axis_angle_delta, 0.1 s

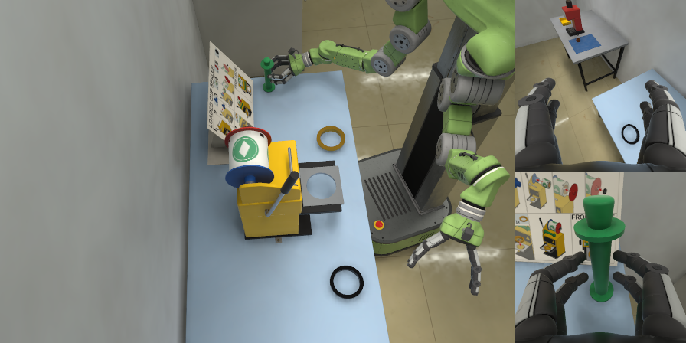R 449 -482 94, 93 -18 -33, -19 -98 0, 38, tips 18 -28 146, 18 26 146, -18 27 146, -18 -27 146. L 364 607 532, 57 58 -59, 71 -70 0, 126, tips 18 74 147, 18 -74 147, -18 -74 147, -18 74 147. Base. Camera 811 810 1667, -9 -48 -87, -95 31 -7

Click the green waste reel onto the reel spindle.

right position: 0.6 -0.2 -0.2; rotation: -0.65 0.57 -0.49 0.1; gripper: 4.1; thumb: 0.0 -0.1 0.1; index: 0.0 0.3 0.1; middle: 0.0 0.2 0.1; ring: 0.0 -0.2 0.1
left position: 0.0 0.0 0.0; middle: 0.0 0.0 0.0
base: 0.0 0.0 0.0
